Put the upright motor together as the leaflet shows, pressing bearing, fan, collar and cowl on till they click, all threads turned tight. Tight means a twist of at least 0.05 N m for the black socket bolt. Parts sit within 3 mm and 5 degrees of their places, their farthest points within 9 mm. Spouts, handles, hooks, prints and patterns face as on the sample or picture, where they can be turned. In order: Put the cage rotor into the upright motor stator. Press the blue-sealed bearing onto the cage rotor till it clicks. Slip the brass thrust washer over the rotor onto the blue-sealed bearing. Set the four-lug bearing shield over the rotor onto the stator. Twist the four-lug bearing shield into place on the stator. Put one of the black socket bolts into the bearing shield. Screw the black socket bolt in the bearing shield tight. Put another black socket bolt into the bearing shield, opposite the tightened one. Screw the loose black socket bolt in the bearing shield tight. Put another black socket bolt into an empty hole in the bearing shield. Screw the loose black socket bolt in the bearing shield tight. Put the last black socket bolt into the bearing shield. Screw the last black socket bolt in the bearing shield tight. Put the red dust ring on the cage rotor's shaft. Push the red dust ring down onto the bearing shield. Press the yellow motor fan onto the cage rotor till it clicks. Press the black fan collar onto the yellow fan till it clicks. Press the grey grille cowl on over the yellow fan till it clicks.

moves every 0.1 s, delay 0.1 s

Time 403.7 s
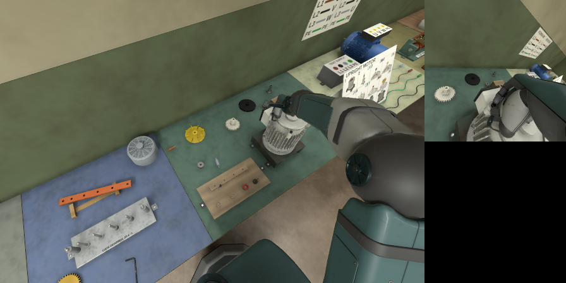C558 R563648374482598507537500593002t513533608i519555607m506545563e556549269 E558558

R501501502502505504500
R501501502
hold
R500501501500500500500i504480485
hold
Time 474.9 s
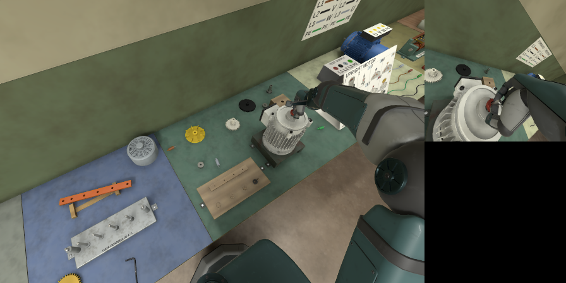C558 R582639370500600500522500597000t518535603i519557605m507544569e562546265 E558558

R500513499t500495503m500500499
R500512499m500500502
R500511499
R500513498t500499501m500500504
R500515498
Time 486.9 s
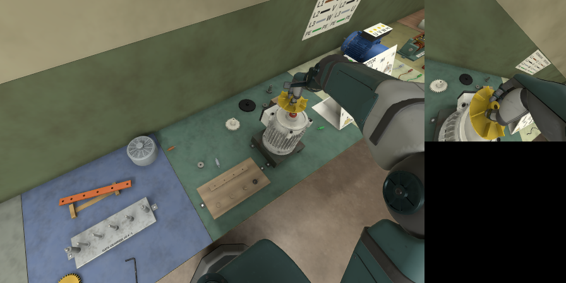C558 R574622370500600500518500598016t516533624i521562624m503565625e558541259 E558558

R510511498
R504506499
hold
R501500500500500500500
hold
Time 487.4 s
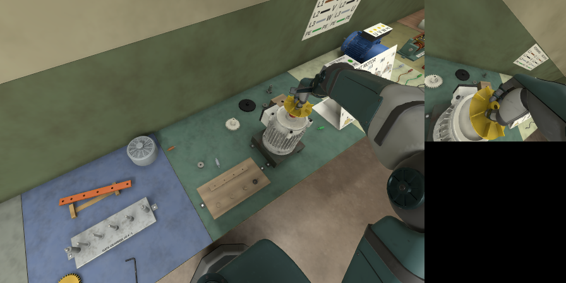C558 R580626369500600500521500598016t516533624i521562624m503565625e560542260 E558558

hold
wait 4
R499501499
R498502498
R498502498
R498502499
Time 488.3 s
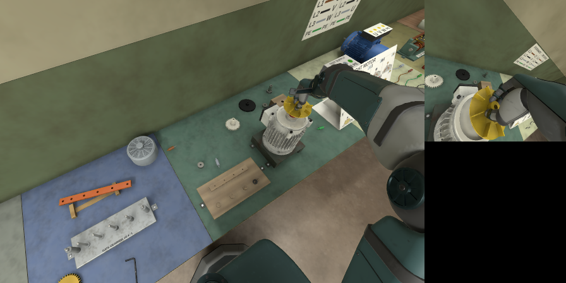C558 R579626369500600500521500598016t516533624i521562624m503565625e560542260 E558558

R499503500
R501503501
R502503501
R501503500
R500503499
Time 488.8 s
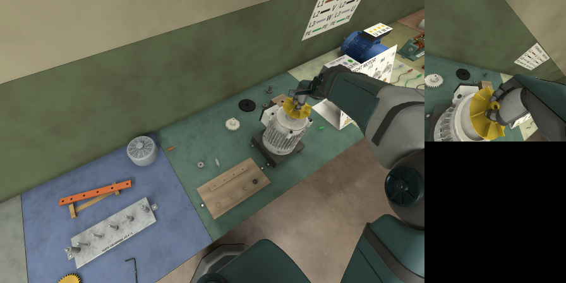C558 R579628369500600500521500598016t516533624i521562624m503565625e560542260 E558558

R500503499
R500502500
Rt500517494i499490497m501492497
hold
hold
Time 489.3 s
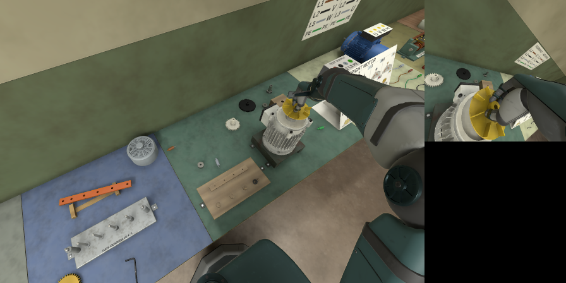C558 R579629369500600500521500598016t515532624i521562625m503565625e560543261 E558558

R500505500
R500511500
R500513500
R500511499
R500509499
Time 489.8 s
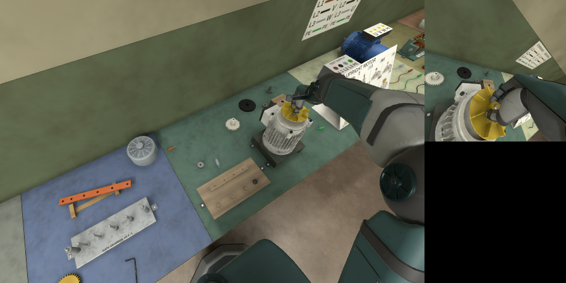C558 R579634369500600500521500598016t515532624i521562625m504565625e560544262 E558558

R500507500
R500507500
R500507500
R500510500
R500511499
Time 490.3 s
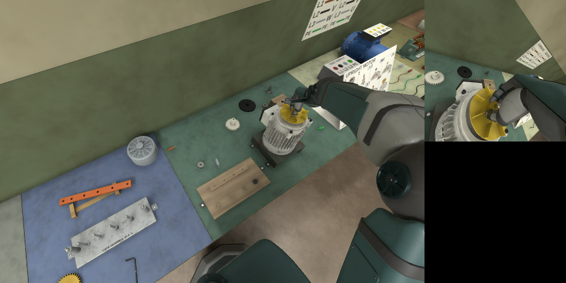C558 R579636370500600500521500598016t515532624i521562625m504565625e561545263 E558558

R500512500t502519494m501493498
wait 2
R500507500
R500503500
R500499500
R500496499
